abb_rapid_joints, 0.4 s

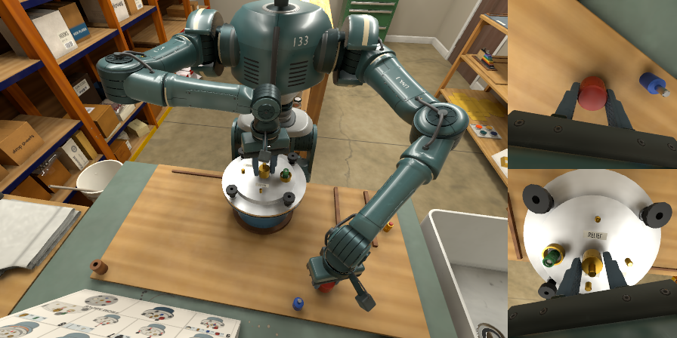R joints 97 16 -97 113 -85 83 77, 339 4 196, 0 0 -100, 33 -94 0, 34. L joints 85 27 -113 68 -85 66 -120, 553 194 38, 0 1 -100, 34 -94 -1, 40. Torso joints 479. Base. Camera 774 51 676, -67 -12 -74, -16 99 -1
T_ROB_R: MoveAbsJ [97.1,15.9,-96.8,112.7,-85.4,82.9,76.9], vmax, fine, tool0;
T_ROB_R: g_MoveTo 34.4;
T_ROB_L: MoveAbsJ [84.9,27.0,-112.7,67.7,-84.9,65.5,-119.8], vmax, fine, tool0;
T_ROB_L: g_MoveTo 40.1;
Set_torso [479.3];
Set_base [0.0,0.0,0.0];

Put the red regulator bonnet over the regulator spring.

T_ROB_R: MoveAbsJ [97.5,15.9,-96.3,112.7,-84.8,83.3,77.3], vmax, fine, tool0;
T_ROB_R: g_MoveTo 39.3;
T_ROB_L: MoveAbsJ [91.5,29.8,-111.0,73.3,-82.9,71.5,-107.6], vmax, fine, tool0;
T_ROB_L: g_MoveTo 35.2;
